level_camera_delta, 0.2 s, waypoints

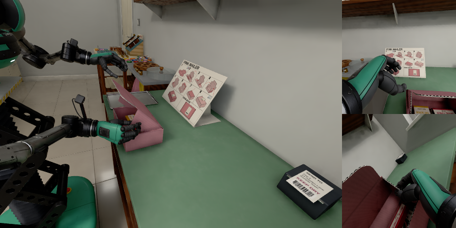R -102 340 510, 69 16 70, 71 -2 -70, 0, tips 15 42 123, 19 56 126, 3 55 125, -12 51 121, -19 50 108. L -221 208 744, 75 64 -17, -56 46 -69, 47, tips 15 -16 124, 21 -78 126, 4 -78 125, -12 -78 121, -27 -80 109. Base. Camera 457, 5 49 87, 100 -9 0

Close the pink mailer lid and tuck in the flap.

R499507503499497503500t507530484i501479490m501489495r500497499l478504502 L522469486521521517500t500500500i500500499m500500500r499499499l500500500 B500500500
